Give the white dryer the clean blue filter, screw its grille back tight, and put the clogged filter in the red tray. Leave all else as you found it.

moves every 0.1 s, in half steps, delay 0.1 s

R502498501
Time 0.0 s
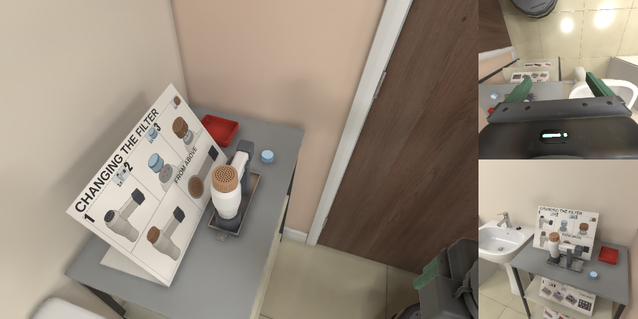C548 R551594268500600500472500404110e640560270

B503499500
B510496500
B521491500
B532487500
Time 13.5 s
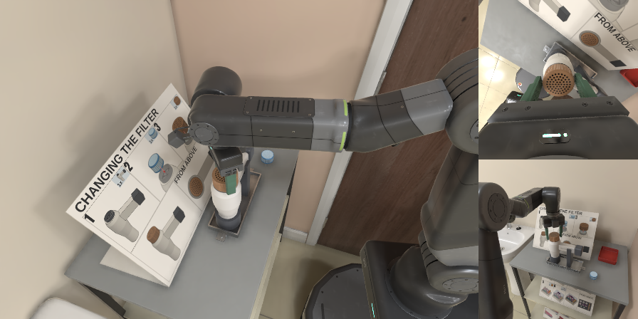C548 R490634355500600500479500598066e575556324

R503498499500538500500
hold
hold
R502498501502500501478
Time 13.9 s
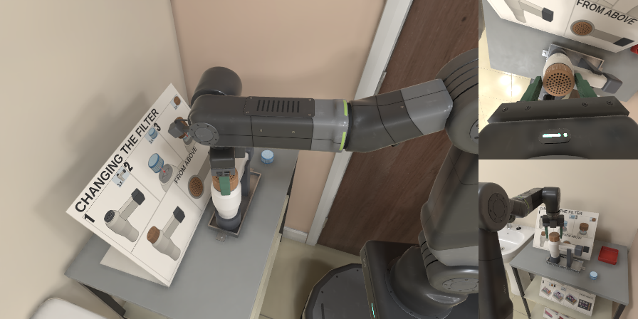C548 R490634354500600500495500600066e575556324

hold
hold
hold
hold
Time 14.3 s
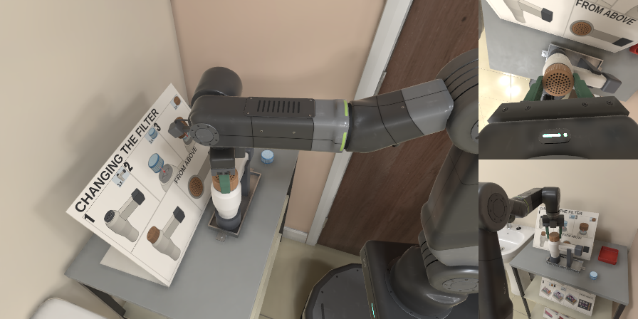C548 R490634355500600500496500600057e575556324

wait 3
R503498499500474500500
R503498499500444500500
R503498499500418500500
R503498499500398500500
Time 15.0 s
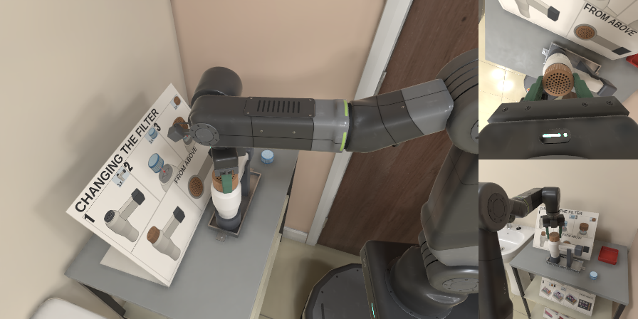C548 R490634355500600500469500595057e576556324

R503498499500390500500
R503498499498388499500
R503498499498386499500
R504498497500386500500
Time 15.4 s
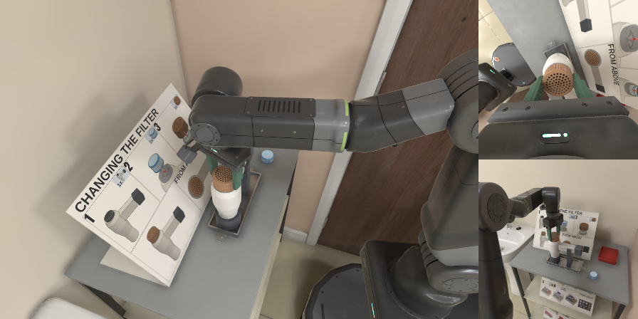C548 R490634355500600500410500543057e576556324

R504498497500386500500
R503498499500388500500
R503498499499388497500
R503500499501386498500
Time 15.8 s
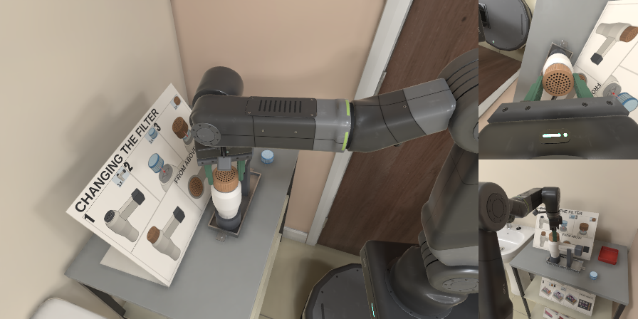C548 R490634355499600500407499463057e576556324

R503498499501386498500
R503498499501386498500
R503500499501388498500
R503500499500388500500
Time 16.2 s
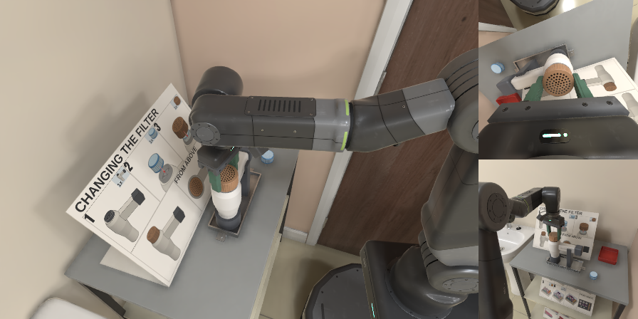C548 R490634355500600500466500406057e576556324

R503500499500386500500
R503500499501386498500
R503500499501386498500
R503500499500388500500
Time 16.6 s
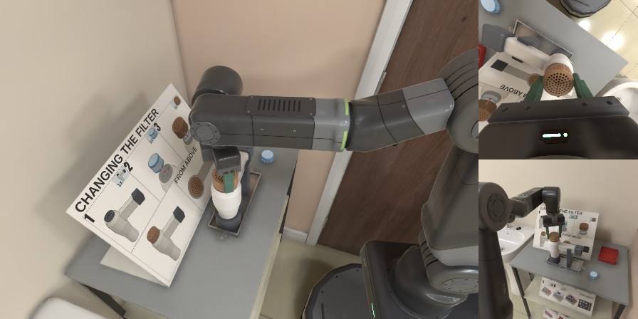C548 R490634355500600500547500411057e575556324

R504500500500388500500
R503500499500386500500
R503500499500386500500
R503500499500386500500
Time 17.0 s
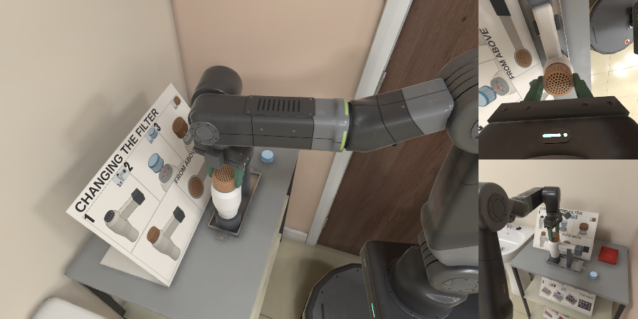C548 R490634355500600500597500475057e575556324

R503500499500388500500
R503500499500388500500
R503500499500386500500
R503500499500390500500
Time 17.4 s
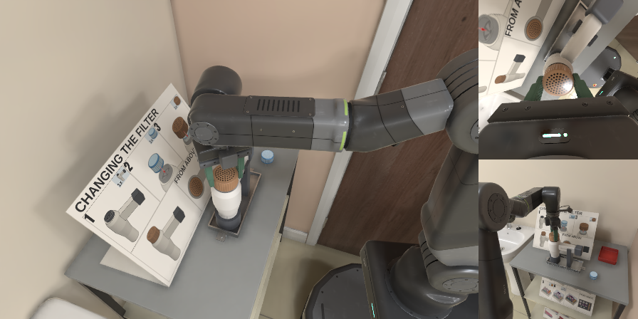C548 R490634355500600500584500555057e575556324

R503500499500408500500
R503500499500430500510
R503500499500460500509
hold
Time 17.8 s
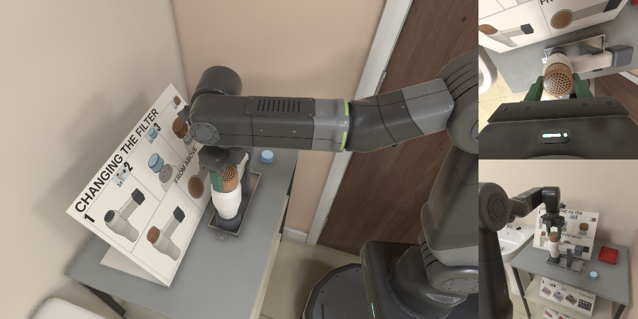C548 R490634355500600500537500593057e576556324

hold
hold
hold
R502498501499504502500
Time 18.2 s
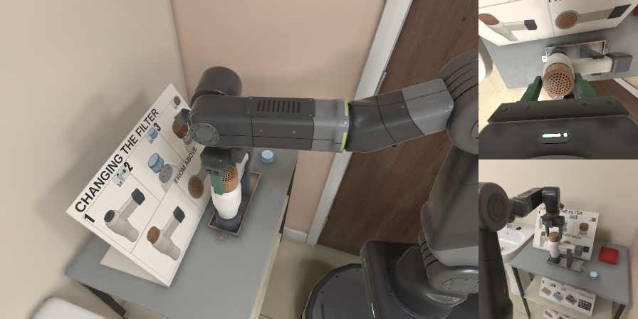C548 R490634354500600500535500594066e575556324

R502498501499526502500
R503498499500552500500
R501498498500580500500
R501498498500602500500
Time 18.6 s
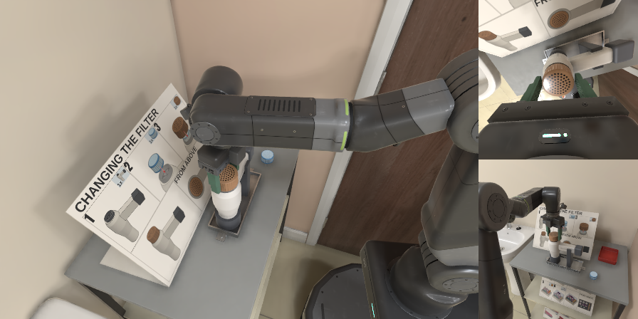C548 R490634355500600500565500576066e576556324

R503498499500612500500
R503498499500612500500
R503498499500612500500
R502498501500614500500
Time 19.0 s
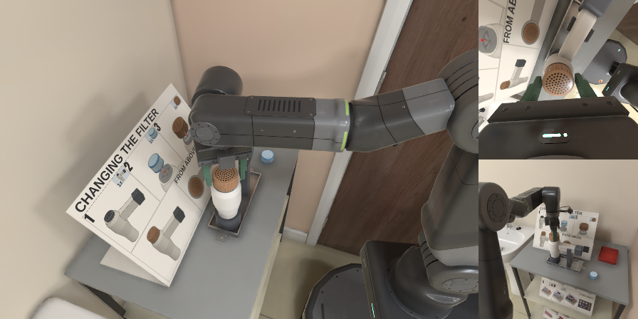C548 R490634354500600500600500503066e576556324

R502498501500614500500
R503500499500612500500
R503500499500612500500
R503498499500612500500
